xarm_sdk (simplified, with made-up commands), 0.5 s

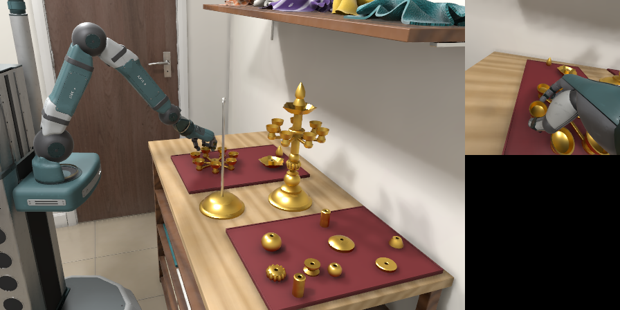R 525 285 52, 6 49 -87, 100 -9 1, 27, tips 15 18 124, 15 75 125, 6 44 63. Base. Camera 561 -1132 619, 5 92 -39, 100 -4 3
arm.set_servo_cartesian([524.8, 285.4, 52.3, 179.1, -29.8, 85.3])
arm.set_gripper_position(235)
arm.move_thumb(14.9, 18.3, 124.3)
arm.move_index(15.3, 75.1, 125.5)
arm.move_middle(6.1, 44.4, 62.8)
base.move(0.0, 0.0, 0.0)

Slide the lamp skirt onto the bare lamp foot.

arm.set_servo_cartesian([524.9, 285.4, 52.4, 179.1, -29.8, 85.3])
arm.set_gripper_position(291)
arm.move_thumb(14.9, 13.0, 124.3)
arm.move_index(15.3, 80.3, 125.5)
arm.move_middle(6.1, 43.6, 73.7)
base.move(0.1, 0.0, 0.0)
